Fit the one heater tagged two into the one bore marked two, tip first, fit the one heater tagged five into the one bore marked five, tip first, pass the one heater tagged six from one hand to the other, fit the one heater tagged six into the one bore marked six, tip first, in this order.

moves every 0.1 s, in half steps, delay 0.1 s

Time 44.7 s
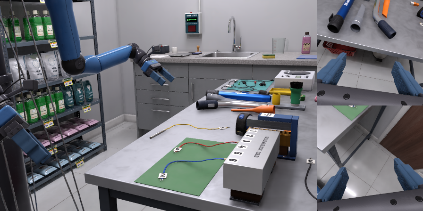C515 R433572412564576487526462411094e354541487 L505571623571561465458496409094e406541588

hold
B502499500
B509497500
B517494500
B524491500
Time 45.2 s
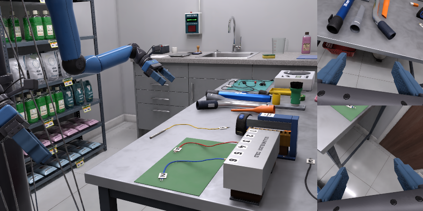C515 R434572411564575486526462411094e356541486 L506571621571560464458496409094e408541586

B530489500
B534488500
B535488500
B534488500
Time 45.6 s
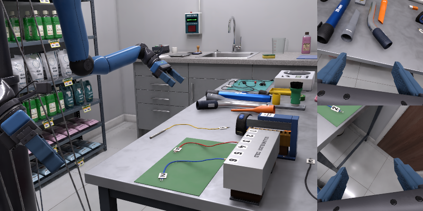C515 R446572400564576487526462411094e365541477 L518572611571561465458496409094e417541577

B531489500
B526491500
B519493500
B512495500
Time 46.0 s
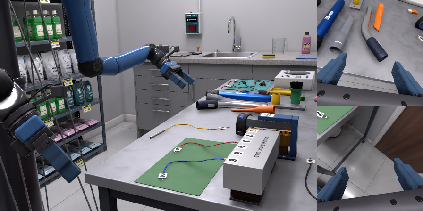C515 R456573391564576487526462411094e376541467 L528572601571561465458496409094e428541567

hold
hold
hold
hold
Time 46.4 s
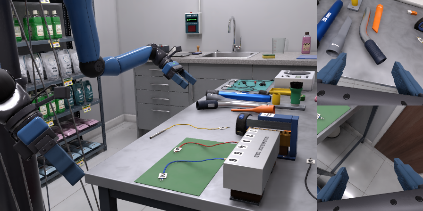C515 R457572389564576487526462411094e378541464 L529571600571561465458496409094e430541565

hold
hold
hold
hold
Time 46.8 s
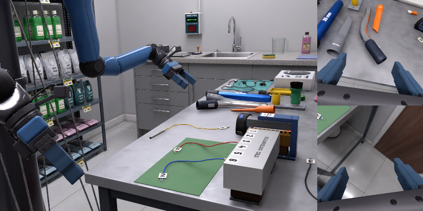C515 R457572389564576487526462411094e378541464 L529572600571561465458496409094e430541565

hold
R508498507490490502460
R518500511478476504460
R529500515464462508460
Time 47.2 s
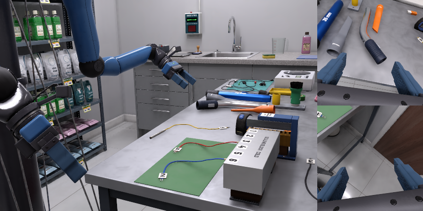C515 R458572390564576486532458415094e378541464 L529571600571561465458496409094e430541565

R535500519450450512460
R540500524440438514460
R543500526434430515463
R546500527432428516500
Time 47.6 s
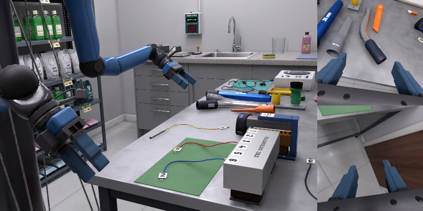C515 R466572395564575482564436457044e377541464 L529572600571561465458496409094e430541565

R546500527431428518500
R546500527431428518500
R546500527431428518500
R545500526430428521500
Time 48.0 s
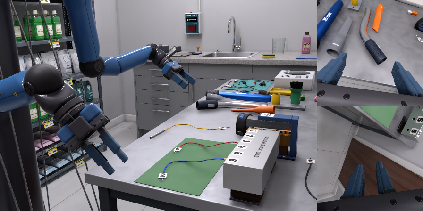C515 R477573401564574478576443532026e377541463 L529572600571561465458496409094e430541565

R547498525430430521500
R547498527431430523500
R546500527431430523500
R546500527431430523500
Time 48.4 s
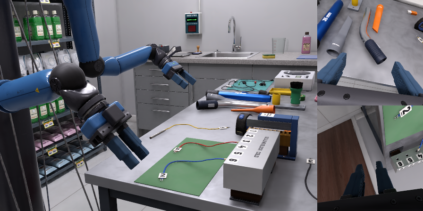C515 R487573407565572474548487587026e379541461 L529572600571561465458496409094e430541565

R546500527430430526500
R546498527430432526500
R546498527430432526500
R545500526430432526500
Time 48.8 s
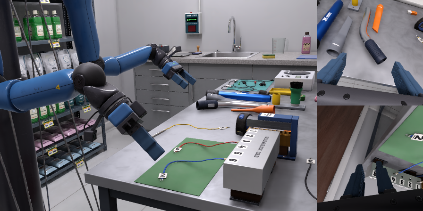C515 R497573413566569471496542591026e384541459 L529572600571561465458496409094e430541565

R545500526428434526500
R546500527429434528500
R547498527429434528500
R547498527427436529500
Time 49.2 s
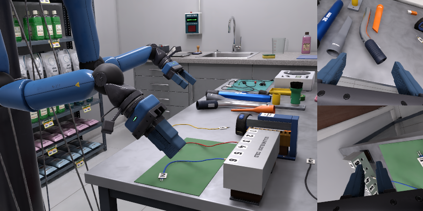C515 R508573419567567468447574542026e390541458 L529572600571561465458496409094e430541565

R546498527427436529500
R546500527427436529500
R546498527426436530500
R546498527427438532500
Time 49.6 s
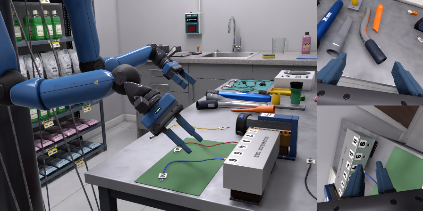C515 R518573425569563465428563470026e397540457 L529572600571561465458496409094e430541565

R543500526428440531500
R538498524436446528500
R531498519446456522500
R524498513462468518500
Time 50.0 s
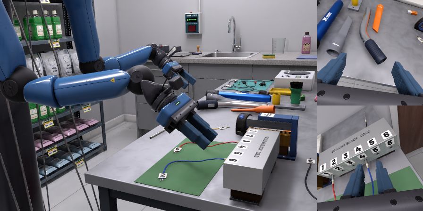C515 R527572430571560463443518419026e405538458 L529572600571561465458496409094e430541565

R516498510475478512500
R507500506487490506500
hold
hold
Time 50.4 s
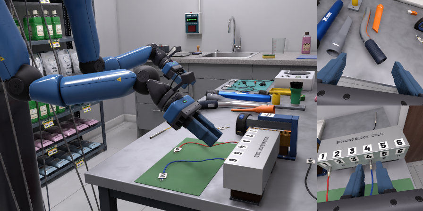C515 R530572432572559463454500411026e408537459 L529572600571561465458496409094e430541565

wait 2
R509516496
R520534491500498500500
R525544488
R525544488
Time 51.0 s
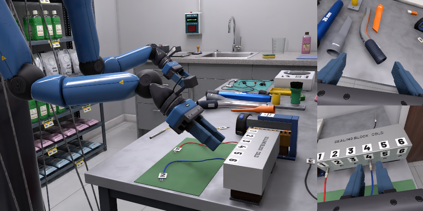C515 R532576431572559463455500411026e410536458 L529571600571561465458496409094e430541565

R522538490
R516530492
R507516497
hold
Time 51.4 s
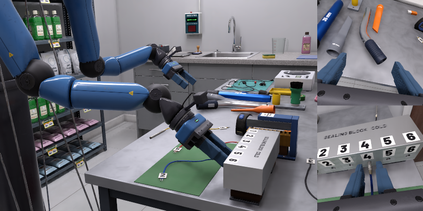C515 R537585429572559464455500411026e417534457 L529572600571561465458496409094e430541565

hold
hold
hold
R500500500500500500474
hold
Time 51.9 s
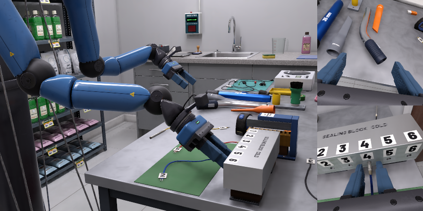C515 R537585429572559464455500411026e417534457 L529572600571561465458496409094e430541565

hold
hold
hold
hold
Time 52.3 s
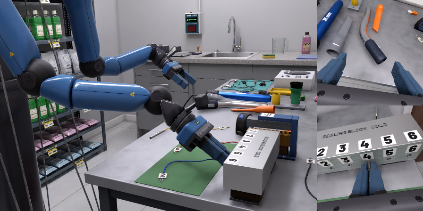C515 R537585429572559463455500411006e417534457 L529572600571561465458496409094e430541565

R495500503
R487500506
R479498512
R470498516500502500500
